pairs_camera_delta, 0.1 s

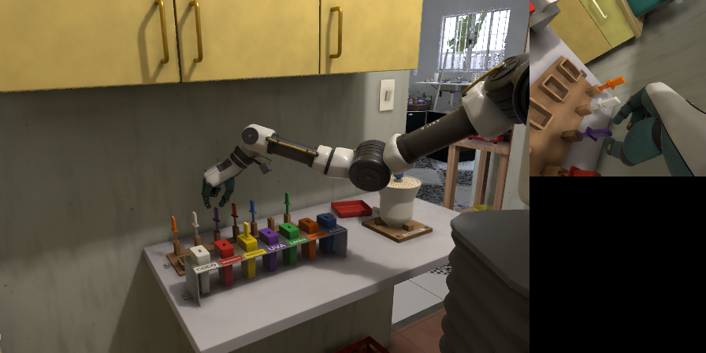R -141 78 1101, -19 83 52, -89 7 -45, 11, tips 15 29 124, 15 66 125, 7 43 74, -10 40 66, -21 39 59. Base. Camera 517, -3 -96 -28

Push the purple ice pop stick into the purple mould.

position x=+1 y=+20 z=+6 rotation rx=+0.0 ry=+0.0 rz=+0.0 grip=-4 thumb thumb_x=+0 thumb_y=+3 thumb_z=+0 index index_x=+0 index_y=-4 index_z=+0 middle middle_x=+0 middle_y=+0 middle_z=-1 ring ring_x=+0 ring_y=+0 ring_z=-1 little little_x=+0 little_y=+0 little_z=+0 | base forward=+0 left=+0 turn_left=+0.0
